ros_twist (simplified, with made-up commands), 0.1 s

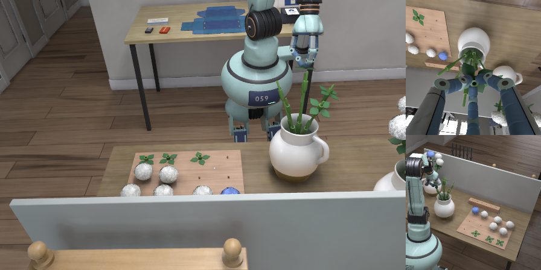R 346 40 401, 38 -10 -92, 50 86 11, 9, tips 0 -11 145, 12 6 145, -12 6 145. Base. Camera 1308 -394 930, -78 6 -63, 13 99 -6

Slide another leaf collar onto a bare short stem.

twist: {linear: {x: -0.020, y: 0.007, z: -0.017}, angular: {x: 0.01, y: -0.01, z: 0.08}}
gripper: {position: 0.000}
thumb: {thumb_x: 0.000, thumb_y: 0.000, thumb_z: 0.000}
index: {index_x: 0.000, index_y: 0.000, index_z: 0.000}
middle: {middle_x: 0.000, middle_y: 0.000, middle_z: 0.000}
cmd_vel: {linear: {x: 0.000, y: 0.000}, angular: {z: 0.00}}
